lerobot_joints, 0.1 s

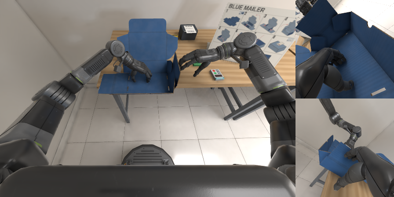R joints 56 48 -39 81 121 -82 -68, 485 -209 974, 0 44 -90, 0 90 44, 87, tips 15 -2 125, 21 99 126, 4 101 126, -12 101 121, -28 100 105. L joints 65 24 -60 78 87 -75 -47, 513 38 877, 1 0 -100, 0 100 0, 61, tips 15 -10 124, 21 -87 125, 4 -86 124, -12 -87 122, -27 -89 109. Torso joints 278. Base. Head 0 55. Camera 87 -2 1354, 53 0 -85, 0 -100 0
{"right_j1.pos": 55.7, "right_j2.pos": 48.3, "right_j3.pos": -38.8, "right_j4.pos": 81.0, "right_j5.pos": 120.9, "right_j6.pos": -82.0, "right_j7.pos": -67.9, "right_grip.pos": 90, "right_thumb_x.pos": 15.2, "right_thumb_y.pos": -1.6, "right_thumb_z.pos": 125.5, "right_index_x.pos": 21.1, "right_index_y.pos": 99.0, "right_index_z.pos": 126.1, "right_middle_x.pos": 4.5, "right_middle_y.pos": 101.2, "right_middle_z.pos": 125.8, "right_ring_x.pos": -12.2, "right_ring_y.pos": 100.5, "right_ring_z.pos": 121.4, "right_little_x.pos": -28.2, "right_little_y.pos": 99.9, "right_little_z.pos": 104.5, "left_j1.pos": 65.3, "left_j2.pos": 24.0, "left_j3.pos": -59.6, "left_j4.pos": 78.1, "left_j5.pos": 87.2, "left_j6.pos": -74.5, "left_j7.pos": -46.6, "left_grip.pos": 64, "left_thumb_x.pos": 15.4, "left_thumb_y.pos": -10.0, "left_thumb_z.pos": 124.0, "left_index_x.pos": 20.6, "left_index_y.pos": -86.9, "left_index_z.pos": 124.7, "left_middle_x.pos": 3.6, "left_middle_y.pos": -85.7, "left_middle_z.pos": 124.3, "left_ring_x.pos": -12.3, "left_ring_y.pos": -87.2, "left_ring_z.pos": 121.6, "left_little_x.pos": -27.3, "left_little_y.pos": -89.2, "left_little_z.pos": 109.2, "t1.pos": 278.1, "forward.pos": 0.0, "left.pos": 0.0, "turn_left.pos": 0.0, "pan.pos": -0.1, "tilt.pos": 55.0}

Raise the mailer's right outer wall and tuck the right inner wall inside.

{"right_j1.pos": 62.9, "right_j2.pos": 43.1, "right_j3.pos": -44.1, "right_j4.pos": 82.0, "right_j5.pos": 112.4, "right_j6.pos": -82.1, "right_j7.pos": -59.9, "right_grip.pos": 82, "right_thumb_x.pos": 15.2, "right_thumb_y.pos": 4.3, "right_thumb_z.pos": 126.6, "right_index_x.pos": 20.4, "right_index_y.pos": 95.9, "right_index_z.pos": 127.1, "right_middle_x.pos": 4.3, "right_middle_y.pos": 100.7, "right_middle_z.pos": 125.8, "right_ring_x.pos": -12.2, "right_ring_y.pos": 102.4, "right_ring_z.pos": 121.4, "right_little_x.pos": -28.2, "right_little_y.pos": 101.6, "right_little_z.pos": 104.2, "left_j1.pos": 64.4, "left_j2.pos": 24.0, "left_j3.pos": -60.3, "left_j4.pos": 77.5, "left_j5.pos": 86.6, "left_j6.pos": -74.3, "left_j7.pos": -47.4, "left_grip.pos": 66, "left_thumb_x.pos": 14.8, "left_thumb_y.pos": -7.7, "left_thumb_z.pos": 124.2, "left_index_x.pos": 21.5, "left_index_y.pos": -86.1, "left_index_z.pos": 125.1, "left_middle_x.pos": 3.6, "left_middle_y.pos": -86.8, "left_middle_z.pos": 124.8, "left_ring_x.pos": -12.4, "left_ring_y.pos": -87.0, "left_ring_z.pos": 121.6, "left_little_x.pos": -27.1, "left_little_y.pos": -89.1, "left_little_z.pos": 109.2, "t1.pos": 277.4, "forward.pos": 0.1, "left.pos": 0.0, "turn_left.pos": 0.0, "pan.pos": -0.2, "tilt.pos": 54.9}
